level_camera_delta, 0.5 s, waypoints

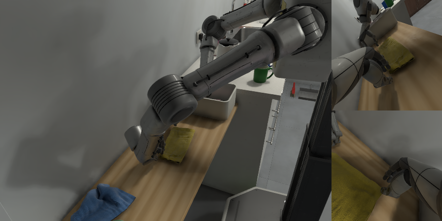R -19 777 1089, -8 99 -10, -98 -6 18, 24, tips 15 31 134, 25 70 135, 6 71 135, -11 71 131. L -82 777 853, 1 99 11, -41 10 -91, 24, tips 15 -31 134, 25 -71 135, 7 -71 135, -11 -71 131. Camera 818, -3 54 84, 100 6 0

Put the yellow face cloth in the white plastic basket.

R498457499501495501500t500499500i500500500m500500500r500500500 L490456487499497500499t500501500i500499500m500500500r500500500
